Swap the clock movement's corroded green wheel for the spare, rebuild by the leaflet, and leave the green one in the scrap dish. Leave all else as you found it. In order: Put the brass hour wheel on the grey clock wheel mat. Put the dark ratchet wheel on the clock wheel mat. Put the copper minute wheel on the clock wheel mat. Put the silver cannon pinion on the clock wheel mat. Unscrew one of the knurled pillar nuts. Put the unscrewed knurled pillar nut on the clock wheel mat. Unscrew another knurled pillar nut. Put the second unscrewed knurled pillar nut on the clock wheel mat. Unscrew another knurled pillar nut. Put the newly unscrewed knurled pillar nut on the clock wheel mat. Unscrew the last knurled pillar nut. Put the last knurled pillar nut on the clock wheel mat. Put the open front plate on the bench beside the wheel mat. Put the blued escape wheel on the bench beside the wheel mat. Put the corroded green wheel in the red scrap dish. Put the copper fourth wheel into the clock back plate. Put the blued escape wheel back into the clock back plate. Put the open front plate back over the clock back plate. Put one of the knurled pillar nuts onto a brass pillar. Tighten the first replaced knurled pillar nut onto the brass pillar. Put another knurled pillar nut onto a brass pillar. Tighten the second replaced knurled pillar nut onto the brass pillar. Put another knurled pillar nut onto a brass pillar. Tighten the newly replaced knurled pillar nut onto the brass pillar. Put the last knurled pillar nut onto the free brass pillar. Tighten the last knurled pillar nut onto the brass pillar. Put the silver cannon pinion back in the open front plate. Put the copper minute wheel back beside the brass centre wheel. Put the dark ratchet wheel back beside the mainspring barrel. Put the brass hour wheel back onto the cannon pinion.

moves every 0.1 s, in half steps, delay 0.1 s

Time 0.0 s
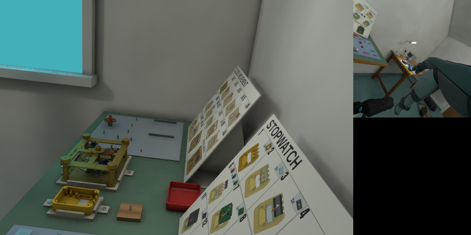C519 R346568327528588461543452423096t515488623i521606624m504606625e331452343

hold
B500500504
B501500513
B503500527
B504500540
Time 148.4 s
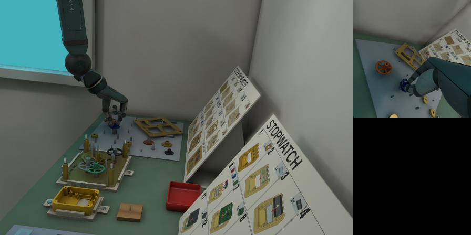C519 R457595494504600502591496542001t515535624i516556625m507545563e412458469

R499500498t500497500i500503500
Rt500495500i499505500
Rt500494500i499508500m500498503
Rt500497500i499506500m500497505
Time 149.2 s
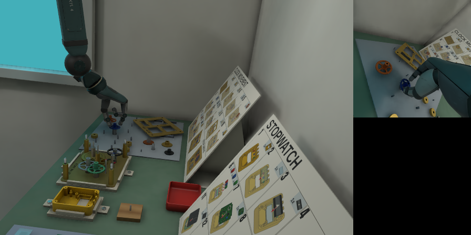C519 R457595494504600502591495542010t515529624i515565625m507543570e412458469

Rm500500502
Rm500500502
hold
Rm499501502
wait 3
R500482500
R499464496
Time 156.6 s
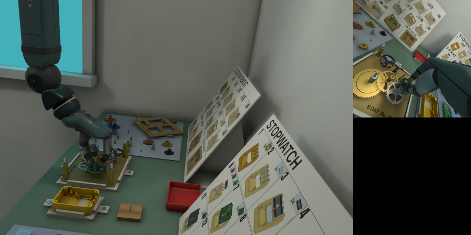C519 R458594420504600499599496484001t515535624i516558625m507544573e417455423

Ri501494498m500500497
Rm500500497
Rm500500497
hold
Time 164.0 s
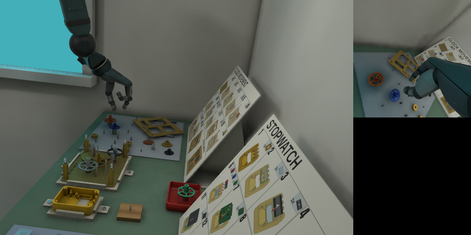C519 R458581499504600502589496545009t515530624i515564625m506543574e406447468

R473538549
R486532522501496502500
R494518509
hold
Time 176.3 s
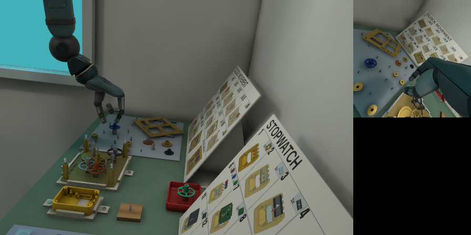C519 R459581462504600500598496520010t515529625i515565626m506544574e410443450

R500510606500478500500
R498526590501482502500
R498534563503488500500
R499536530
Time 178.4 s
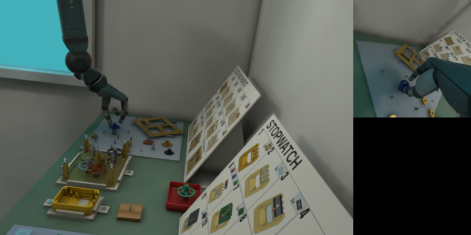C519 R457594494504600502590496542010t515529625i515565626m506544574e411457469

R500504500
hold
Rt500506500i500494500
hold
Rt500506500i500494500
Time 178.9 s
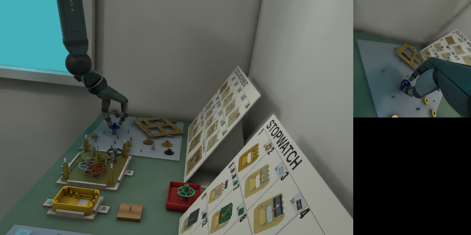C519 R457595494504600502590496542009t515530625i515564626m506544574e412458469

Rt500506500i501494500
Rt500506500i501494500
Rt500504499i500496499m500500499
Rt501507497i501493497m500500497
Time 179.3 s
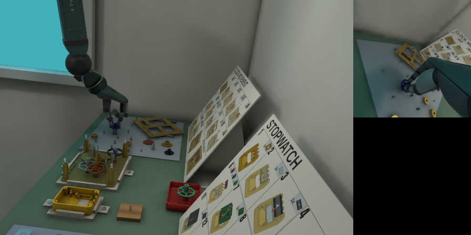C519 R457595494504600502590496542000t515536625i516558627m506544575e412458469

Rt501509496i501492496
Rt502511497i502491497m501500497
Ri502490497m501500497
Rm500500497
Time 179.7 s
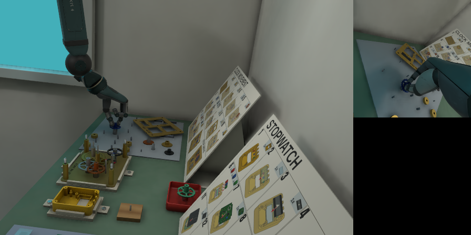C519 R457595494504600502590496542000t515536624i516557625m506544572e412458469

Ri501490497m500500497
R500492500
R500480500m500500497
R499480498
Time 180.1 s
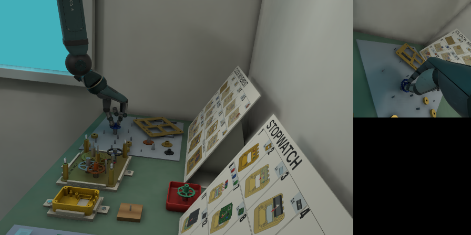C519 R457595494504600502590496542000t515537625i516557626m506544568e412458469

R500488500
Rm500500497
hold
hold
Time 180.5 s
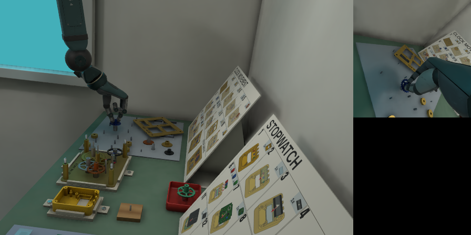C519 R457592494504600502590496542000t515537625i516557626m506544566e411455468

Rm500501498
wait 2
R500494500
R499484498
R500462493500502500500
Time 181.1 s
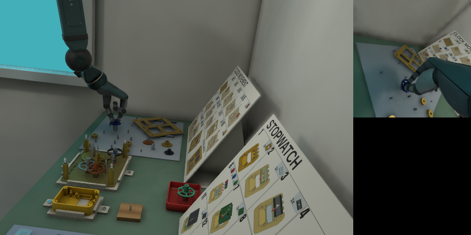C519 R457592494504600502590496542000t515537625i516557626m506545563e411455468

R502442482500504500500
R503436453500510500500
R507442424500516500500
R510458404500520500500
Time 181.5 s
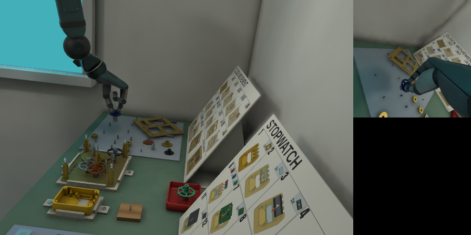C519 R457581489504600502592496539000t515537625i516557626m506545563e407445464

R510474394500524500500
R511486389498524501500
R511494386498524501500
R511498386500526500500
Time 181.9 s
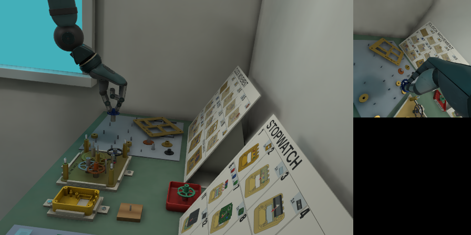C519 R459574468504600501597496523000t515537625i516557626m506545563e406438451

R511500386500526500500
R510500384500526500500
R509502385499526498500
R508516395497522500500
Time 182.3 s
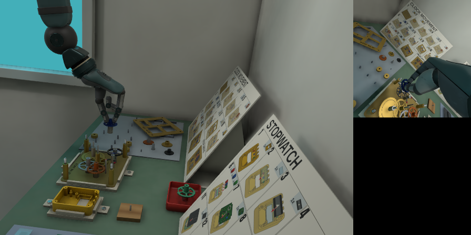C519 R462574444504600501600496503000t515537625i516557626m506545563e408438438

R507530411498518501500
R505534445500512500500
R501532477
R500520493
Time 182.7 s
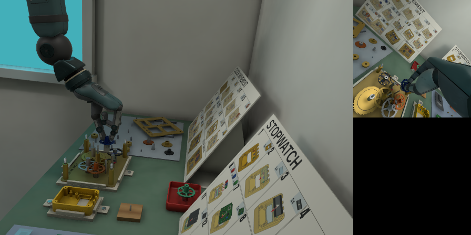C519 R463579426504600500599496489000t515537625i516557626m506545563e411442428

hold
hold
R499498498500500500500
hold
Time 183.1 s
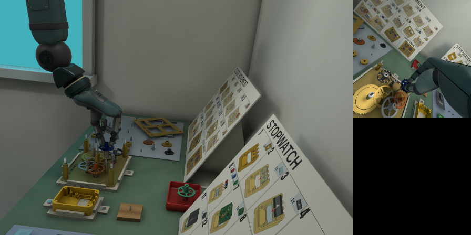C519 R463582426504600500599496489000t515537625i516557626m506545563e412445427

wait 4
R500502500t503510497
R500506500
R500508500
R500510500
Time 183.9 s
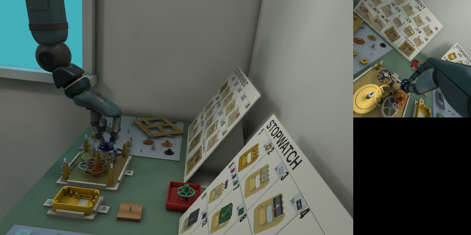C519 R463582426504600500599496489000t516537625i516557626m506545563e412445427

R500512500
R500512500
R500510500
R500510500
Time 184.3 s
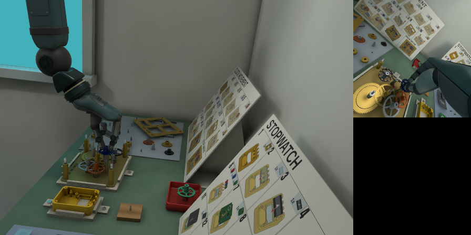C519 R463585426504600500599496489000t516537625i516557626m506545563e414447427

R500510500
R500510500
R500510500
R500510500
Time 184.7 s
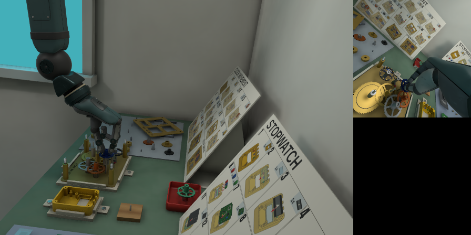C519 R463587426504600500599496489000t516537625i516557626m506545563e415449427

R500510500
R500510500
R500510500
R500510500
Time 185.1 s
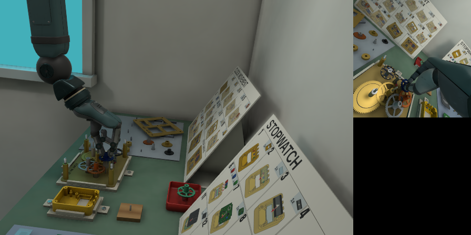C519 R463589426504600500599496489000t516537625i516557626m506545563e416451427

R500512500
R500512500
R500510500
R500510500t500510497
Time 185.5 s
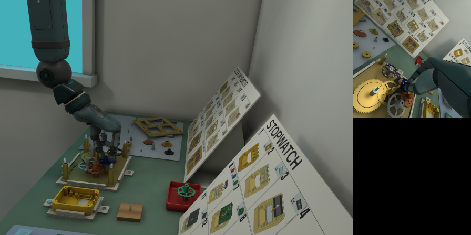C519 R463592426504600500599496489000t516537625i516557626m506545563e417454427

R500508500t500505499i501495499
Rt501500500i500499500
Rt501498500i500502500
Rt501496500i500504500
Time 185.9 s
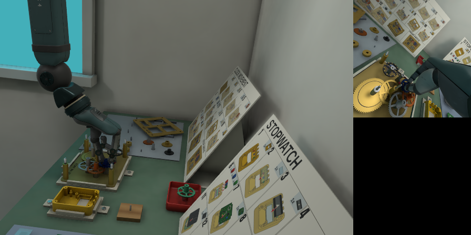C519 R463593426504600500599496489001t515536625i516558626m506545563e418455427

Rt500492499i499508499m500500502
Rt499494499m500497504
Rt499497499i499504499m500499505
Rm500499508
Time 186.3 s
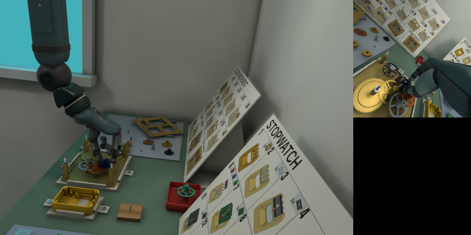C519 R463593426504600500599496489010t516529625i515564625m507544564e418455427

Ri500499500
hold
Rm500500502
Rm500500502
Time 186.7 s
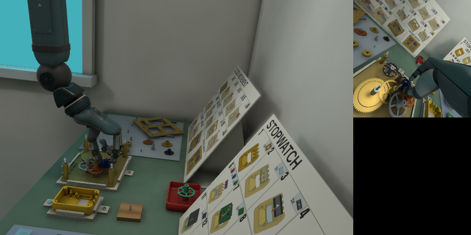C519 R463593426504600500599496489010t515529624i515565625m507543572e418455427

hold
R500490500
R500474500
R504458509t500488500i500512500
R509448530503496500500t500487500i500513500
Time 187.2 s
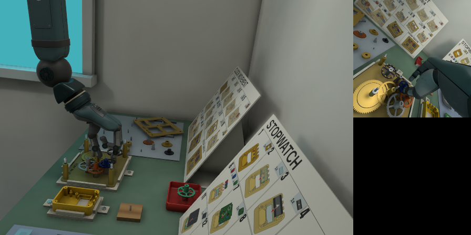C519 R464590426504600500599496489010t515529624i515565625m507543574e417453427

R517452557506494498500
R525468583509494499500
R531486598512492499500
R533496604512492499500
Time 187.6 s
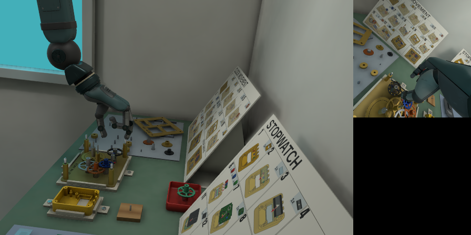C519 R468581440505600505600495493029t515516624i515577625m507543574e413445434

R533500607513492501500
R531500608513492501500
R532498605512494499500
R532498605513494501500
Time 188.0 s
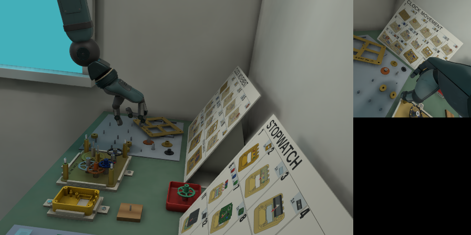C519 R475581463504599514600496499029t515516624i515577625m507543574e414447446

R532500605511496502500
R532500605511496502500
R532502605511496502500
R532500605513498501500
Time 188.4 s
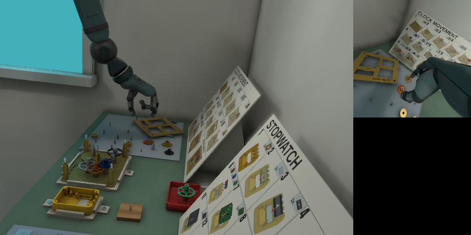C519 R481581483502598521600497501029t515516624i515577625m507543574e414452457

R530506604513498501500
R529514602511498502500
R526532587510500503500
R519556560508500501500
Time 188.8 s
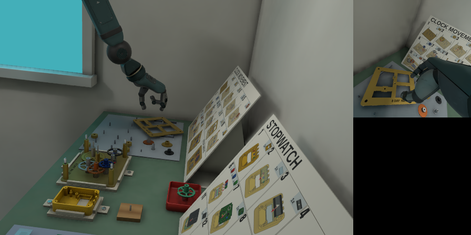C519 R487582506500596530600499503029t515516624i515577625m507543574e414460467

R512564533
R504552512
R498530501
R499512498
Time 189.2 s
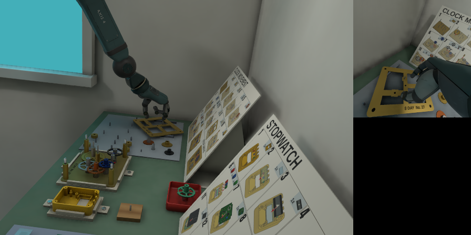C519 R490595515499594533600500503029t515516624i515577625m507543574e416474471

hold
hold
hold
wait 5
R500518500
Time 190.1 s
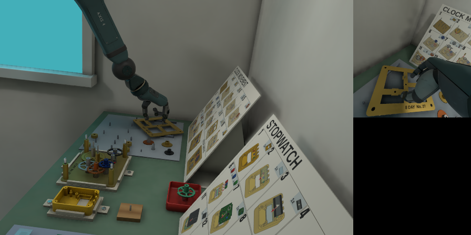C519 R490596515499594533600500503029t515516624i515577625m507543574e416475471

R498536501
R498538501
R500526500
R499514498
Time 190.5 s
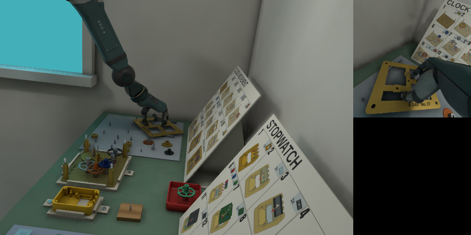C519 R490602515499594533600500503029t515516624i515578625m507543574e417481472

hold
hold
Rt499505500i500495500
hold
Ri500495500
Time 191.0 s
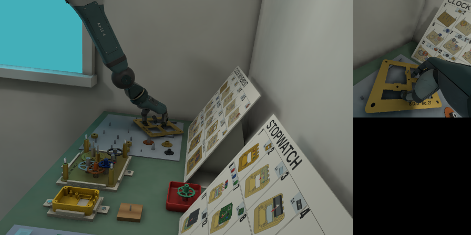C519 R490603515499594533600500503029t516516624i515577625m507543574e417482472

Rt499505500i501500500
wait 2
R501502502500500500500t500508499i501490499
Rt501526493i503473493m500500498
Rt503541485i505459484m500500497
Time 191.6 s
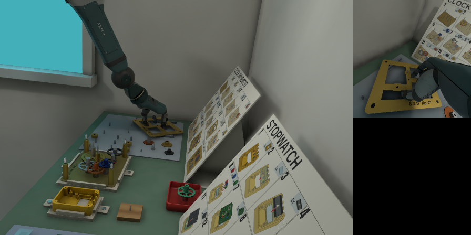C519 R490603515499594533600500503024t516519625i515574625m507543574e417482472

Rt504545481i506458481m500500497
Rt505545480i506458480m500500497
Ri505458480m500500497
Rt505545480i506457480m500500497
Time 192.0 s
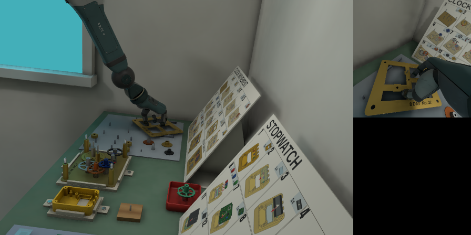C519 R490603515499594533600500503021t515522624i516572625m507543570e417482472

Rt505541483i506460483m500500497
Rt505545480i506457480m500500497
Ri507457480m500500497
Rm500500497
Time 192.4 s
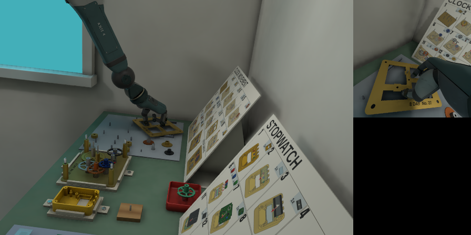C519 R490603515499594533600500503021t515522624i516572625m507543566e417482472

Rm500501498
hold
R502500499
R502488499
R502476499
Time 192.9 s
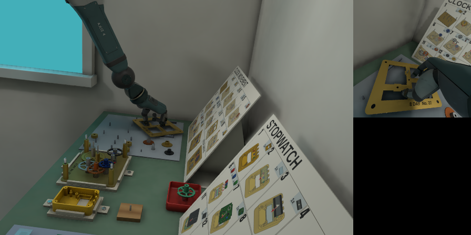C519 R490603515499594533600500503021t515522624i515572625m507544564e417482472

R502466499t505541483i507460483m500501499
R500466497t506545480i508457480
R500480500
R500492500
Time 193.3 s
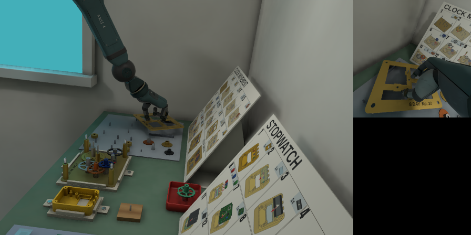C519 R490598515499594533600500503022t515522624i514572625m507545563e416477471

hold
hold
R500498500
hold
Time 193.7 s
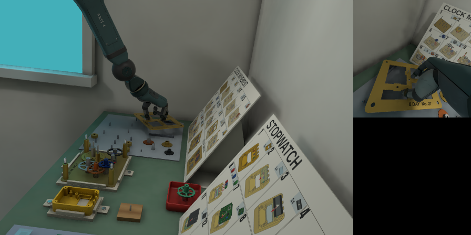C519 R490597515499594533600500503022t516522624i514572625m507545563e416476471

hold
R500494500
R499486498
R495468494500502500500
R492452481
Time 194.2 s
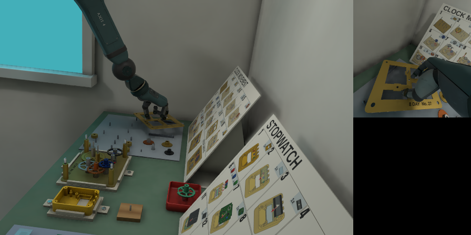C519 R490596515499594533600500503022t516522624i514572625m507545563e416475471

R481444457500506500500
R469448433501510502500
R460460418503512500500
R456474411501514502500
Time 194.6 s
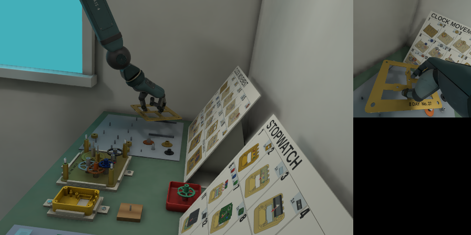C519 R486585506500594534600500498022t516522624i514572625m507545563e414462467

R455486407501516502500
R457492406501516502500
R455496404501516502500
R455498404500518500500t504544480
